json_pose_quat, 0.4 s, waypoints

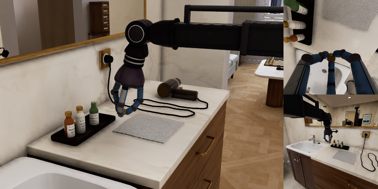R 111 -794 132, 2 -24 -97, 29 93 -23, 17, tips 0 -15 146, 15 7 145, -15 11 146. Camera 922 -338 476, -86 -41 -30, -43 90 0
{"arm": {"position": [0.111, -0.794, 0.132], "rotation": [0.028, 0.143, 0.982, -0.120], "gripper": 0.017, "thumb": [0.000, -0.015, 0.146], "index": [0.015, 0.007, 0.145], "middle": [-0.015, 0.011, 0.146]}}

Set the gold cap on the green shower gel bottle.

{"arm": {"position": [0.048, -0.909, 0.135], "rotation": [0.028, 0.205, 0.968, -0.143], "gripper": 0.003, "thumb": [0.000, -0.006, 0.142], "index": [0.004, 0.005, 0.140], "middle": [-0.004, 0.002, 0.140]}}
